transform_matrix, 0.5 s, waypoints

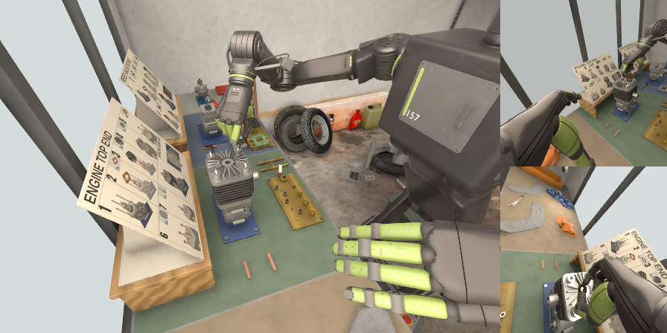R 497 -155 287, -1 0 -100, 63 78 -1, 6, tips 18 31 107, 18 60 109, 6 45 63, -10 42 56, -22 42 51. L 411 231 359, 4 -51 -86, -88 38 -27, 96, tips 8 30 114, 22 -117 119, 4 -118 124, -14 -119 117, -38 -123 85. Base. Camera 610 320 623, -20 -73 -65, -95 30 -4
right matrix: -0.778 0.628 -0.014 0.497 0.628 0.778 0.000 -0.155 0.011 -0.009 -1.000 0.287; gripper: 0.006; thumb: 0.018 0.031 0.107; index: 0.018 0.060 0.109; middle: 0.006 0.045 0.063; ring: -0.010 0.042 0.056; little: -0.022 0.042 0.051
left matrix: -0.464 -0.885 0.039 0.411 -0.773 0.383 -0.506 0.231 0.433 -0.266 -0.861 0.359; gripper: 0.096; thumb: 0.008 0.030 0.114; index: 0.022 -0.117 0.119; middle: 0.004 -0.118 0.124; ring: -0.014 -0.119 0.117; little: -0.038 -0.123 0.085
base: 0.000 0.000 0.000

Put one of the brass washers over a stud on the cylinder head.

right matrix: -0.771 0.637 -0.002 0.581 0.637 0.771 -0.003 -0.126 0.000 -0.004 -1.000 0.279; gripper: 0.000; thumb: 0.018 0.040 0.103; index: 0.020 0.051 0.103
left matrix: -0.465 -0.885 0.040 0.411 -0.772 0.383 -0.507 0.232 0.433 -0.266 -0.861 0.359; ring: -0.014 -0.120 0.117; little: -0.037 -0.124 0.085
